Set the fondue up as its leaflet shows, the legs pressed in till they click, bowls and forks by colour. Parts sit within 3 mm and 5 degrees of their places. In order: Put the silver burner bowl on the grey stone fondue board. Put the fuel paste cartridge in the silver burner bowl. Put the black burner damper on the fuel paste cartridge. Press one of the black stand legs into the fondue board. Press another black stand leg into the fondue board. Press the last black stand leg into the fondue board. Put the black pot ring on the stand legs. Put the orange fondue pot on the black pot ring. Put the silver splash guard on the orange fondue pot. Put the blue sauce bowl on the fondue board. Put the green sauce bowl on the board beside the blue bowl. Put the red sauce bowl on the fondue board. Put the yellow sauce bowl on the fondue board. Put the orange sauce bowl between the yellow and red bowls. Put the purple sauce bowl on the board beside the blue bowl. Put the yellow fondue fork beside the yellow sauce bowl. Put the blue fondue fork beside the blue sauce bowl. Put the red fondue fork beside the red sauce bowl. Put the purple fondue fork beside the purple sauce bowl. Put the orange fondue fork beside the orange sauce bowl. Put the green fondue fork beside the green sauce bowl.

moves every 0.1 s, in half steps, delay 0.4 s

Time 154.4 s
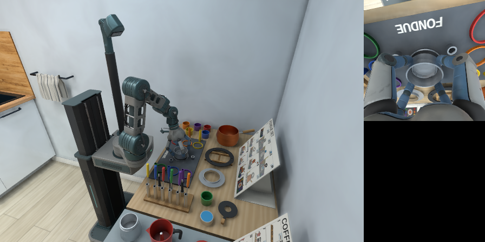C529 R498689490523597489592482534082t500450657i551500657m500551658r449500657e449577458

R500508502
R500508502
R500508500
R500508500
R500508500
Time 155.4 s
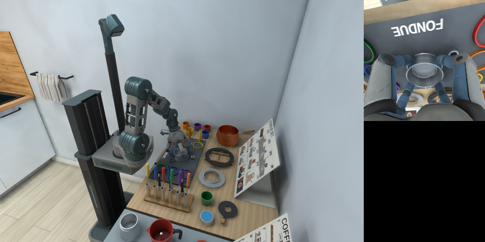C529 R498694491523597489592482534082t500450657i551500657m500551658r449500657e451578462

hold
Ri480501496m501480495r519501496
Ri480501496m501480495r519501496
Rt500510498i483501497m501483496r516501497
Rt500504499i493500499m500493499r507500499
Rt500499500i501500500m500501500r499500500
Rt500497500i503500500m500503500r497500500
Rt500496500i505500500m500505500r496500500
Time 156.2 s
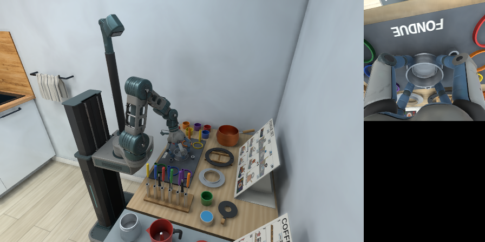C529 R498694491523597489592482534086t500448657i553500657m500553657r447500657e451578461

Rt500494500i506500500m500505500r494500500
Rr496500500
Ri502500500m500502500
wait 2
R500478500
R500456498t500506500i494500500m500494500r506500500
R507450487t500512500i488500500m500488500r512500500
R516454473500498502500t500507501i493500500m500493500r507500500
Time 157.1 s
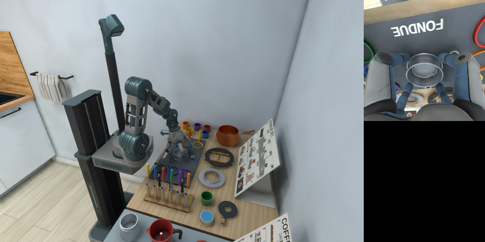C529 R498694491523597489592482534096t500442657i558500657m500558657r443500657e451578461

R534458458501498504500t500504500i494500499m500494499r506500499
R549462445501498506500t500503500i496500500m500496500r504500500
R559470435501496506500t500505499i493500499m500493499r507500499
R562476432501496504500t500502500i497500500m500498500r502500500
R561480427501496504500t500504499i493500499m500493499r507500499
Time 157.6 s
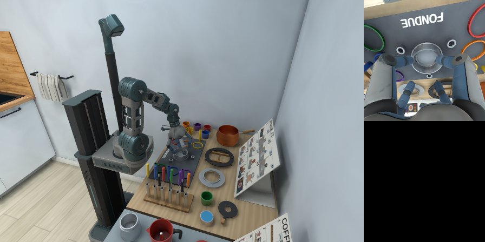C529 R502681486522597490592483535079t500451658i549500657m500549657r451500657e445576452

R559482427501496504500t500500501i501500501m500501501r498500501
R554482428501496504500
R549484427499496504500
R543486423499498504500t500499500m500502500
R539488423501498504500
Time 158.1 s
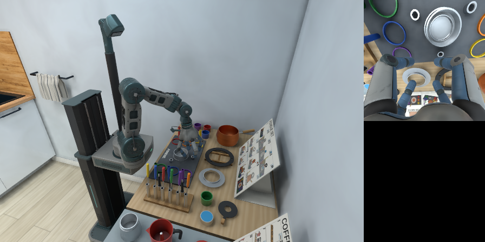C529 R518675467517598492591487539067t500456657i543500657m500542657r458500657e448577450

R534490419502496502500
R530492417502496502500
R524492415501498504500
R521494414501498504500
R515498413501496504500
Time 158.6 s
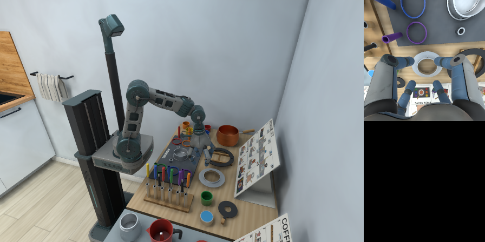C529 R529671446513599494590491542072t500454658i545500658m500546658r454500658e455578446

R509500412501496504500
R504500415501496504500
R500502416
R494504413502498502500
R491504410501496504500e511522457
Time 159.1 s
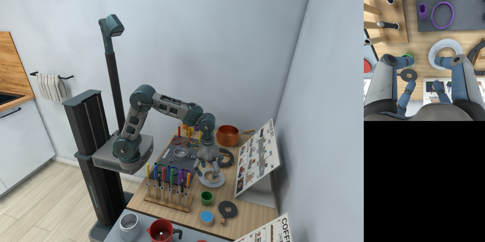C529 R534670422508600496589494545072t500454658i545500658m500546658r454500658e462582438

R486506411501496504500e509524457
R482510414501496504500e509522459
R483520427501496504500e508522463
R486530442
R492546461500498502500
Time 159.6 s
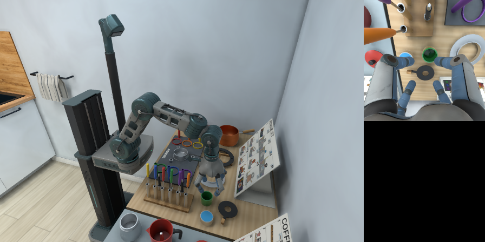C529 R532671399504600498588497548072t500454658i545500658m500546658r454500658e465587428

R496556479501498504500
R499558494
R502550500500498502500
R500528502
hold
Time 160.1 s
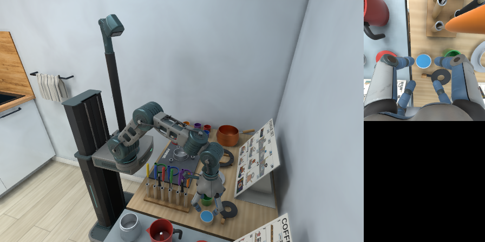C529 R529681385501600500586499551072t500454658i545500658m500546658r454500658e469593419

R500500502
hold
hold
hold
R500518498
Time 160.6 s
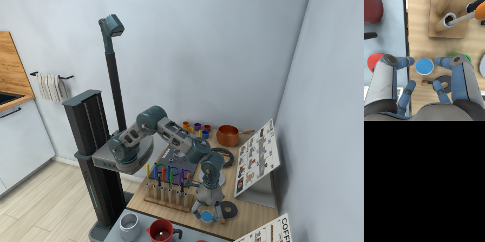C529 R529688385500600500586500551072t500454658i545500658m500546658r454500658e471595419

R498536498
R498540500
R500532500
R500518500
R500508500
hold
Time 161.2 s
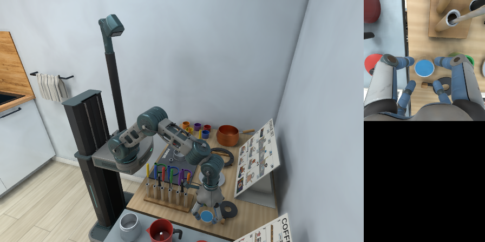C529 R529693385499600500586500551072t500454658i545500658m500546658r454500658e473597418

Rt500505500i494500500m500495500r506500500
hold
Rt500505500i494500500m500495500r506500500
Rt500505500i494500500m500495500r506500500
Rt500505500i494500500m500495500r506500500
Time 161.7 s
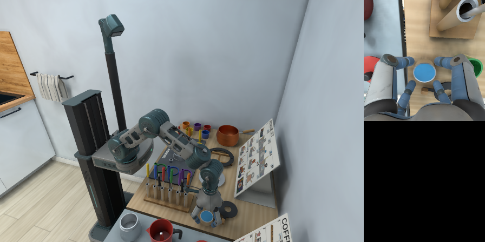C529 R529696385500600500586500551071t500455658i545500658m500545658r455500658e473598417

Rt500505500i494500500m500495500r506500500
Rt500505500i499500500m500495500r501500500
Rt500501500i497500499m500499500r503500499
Rt500504498i492500497m500494498r508500497
Rt500507497i487500495m500490496r513500495
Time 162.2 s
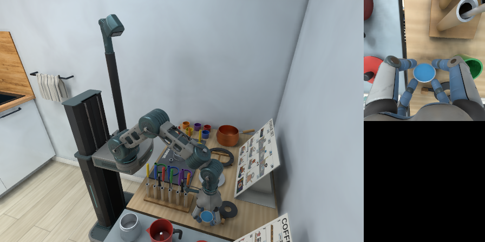C529 R529696385500600500586500551055t500463658i537500658m500537658r463500658e473598417

Rt500509497i485500495m500487496r515500495
hold
Rm500488496
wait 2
R502476498
R503454497
R505436497
R508430502
R510434510
R508440520
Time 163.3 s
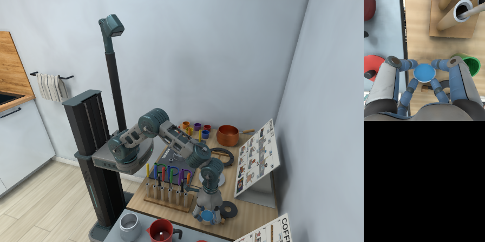C529 R529691385500600500586500551053t500464657i536500658m500536657r464500657e472597418

R505452532500498500500
R505462544
R500474557
R498484567
R497492581500498500500
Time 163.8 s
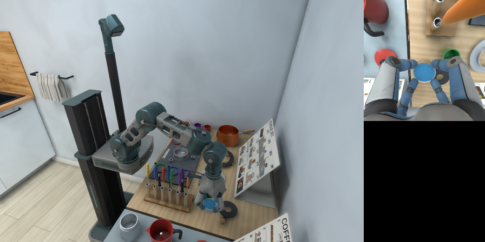C529 R531675388500600500586500552053t500464657i536500658m500536657r464500657e470591422

R494494593e478482536
R491496600
R484496601502498500500
R482498603
R478500602
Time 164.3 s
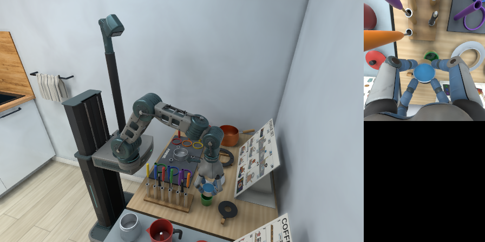C529 R531671408500600499585500553052t500464657i536500658m500536657r464500657e465585432

R474500601502498502500
R473502598
R469504598500498500500
R467504597500498500500
R463504596502498500500
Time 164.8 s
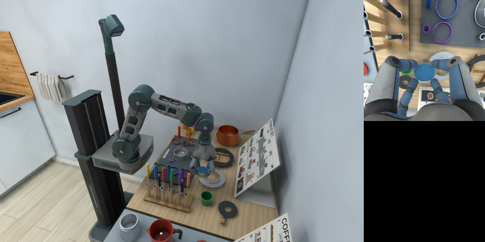C529 R525671436500600500584500554052t500464657i536500658m500536657r464500657e458580442

R461506596
R457508593502498502500
R455508593
R456508591502496500500
R455510586
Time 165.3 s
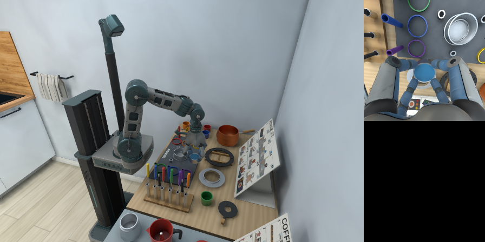C529 R516672462501600500584500555052t500464657i536500658m500536657r464500657e451577448

R456516572
R460524555
R469530532
R480530516
R490520506500498500500
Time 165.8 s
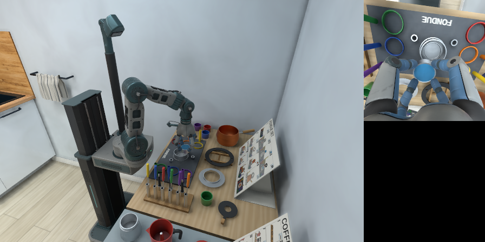C529 R504675485500600500583500556052t500464657i536500658m500536657r464500657e449576452

R498506502
hold
hold
hold
R500504500
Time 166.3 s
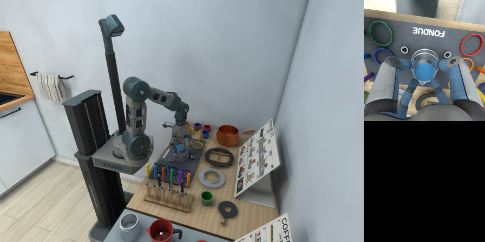C529 R499681490500600500582500557052t500464657i536500658m500536657r464500657e450576454

R500508502
R500510502
R500510502
R500512500
R500512500
R500510500
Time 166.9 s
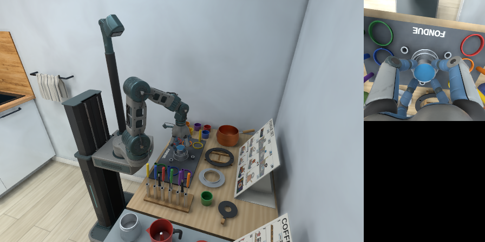C529 R499682490500600500582500557052t500464657i536500658m500536657r464500657e451577455

R498510500
R498510500
R500510500
R502510500
R500510500
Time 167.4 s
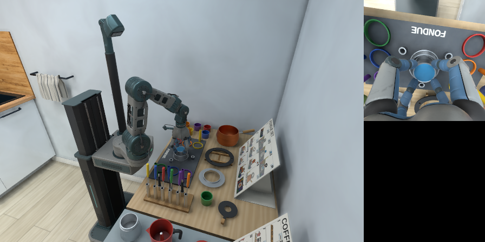C529 R499685491500600500582500557052t500464657i536500658m500536657r464500657e453577456

R500506500
hold
hold
R500498500t500506498i489500497m500491497r510500497
R500496500t500502499i496500499m500497499r504500499
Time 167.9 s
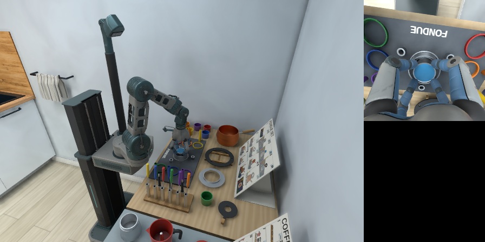C529 R499688491500600500582500557052t500464657i536500658m500536657r464500657e454577457

R500488500t500501500i499500500m500499500r501500500
R500484500t500501500i499500500m500499500r501500500
R500488500t500501500m500499500
Ri501500500r500500499
Ri501500500r499500500
Rt500499500r499500500
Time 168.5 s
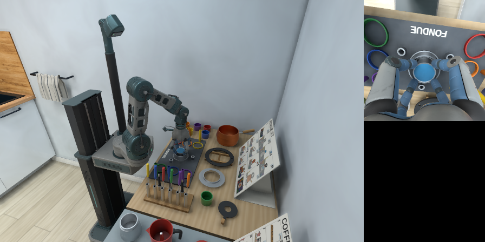C529 R499686491500600500582500557052t500465657i536500658m500536657r464500658e453577456

R500498498t500493500i506500499m500506500r494500500
R505486495t500482500i517500499m500518500r482500500
R511472486500502500500t500478500i522500500m500523500r477500500
R524472466500504500500t500483500r482500500
R534478448500506500500
R543482432500506500500
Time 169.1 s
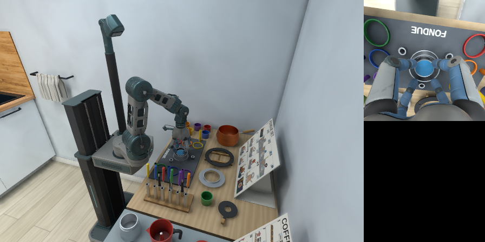C529 R499685490500600500582500557065t500457657i542500657m500541657r458500658e452577456

R548484420500508500500
R552486413500508500500
R554488411498508500500
R554492411498508500500e525512479
R553496413498510500500
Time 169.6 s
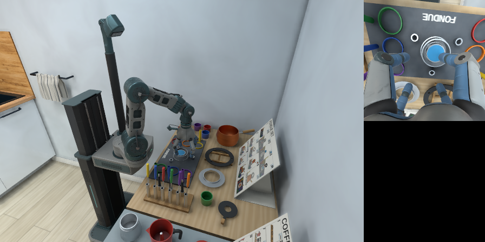C529 R509678475500600500585500553099t500441657i559500658m500559657r441500658e451577451

R550498411500510500500
R553502413500508498500
R553504413498508498500
R553506413498508500500
R553510413498508500500
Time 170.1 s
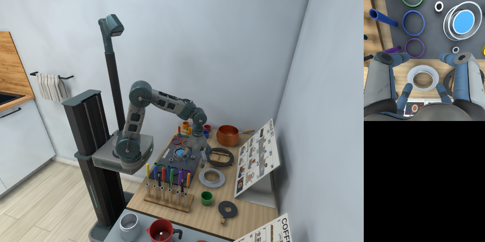C529 R523676451499600500589500546100t500441657i559500658m500559657r441500658e459580446

R553514413498508498500
R552516413498510498500
R553518413498510498500
R555520416498508500500
R550522419498508500500
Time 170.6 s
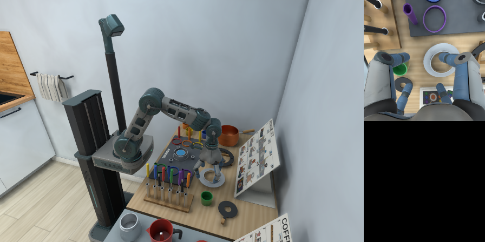C529 R538679427499600500592500539100t500441657i559500658m500559657r441500658e472586438

R545524426498508498500
R540526437498506498500
R530530457498504498500
R517530477
R506518491498502498500
